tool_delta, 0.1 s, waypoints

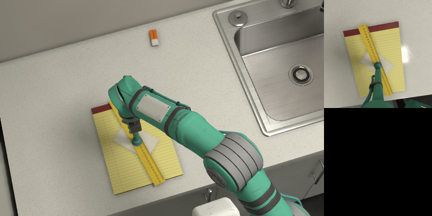R -131 1547 651, 0 100 0, 96 0 29, 40. Camera 1559, -3 90 44, 100 3 0

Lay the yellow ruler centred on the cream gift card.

R499501483500500500500
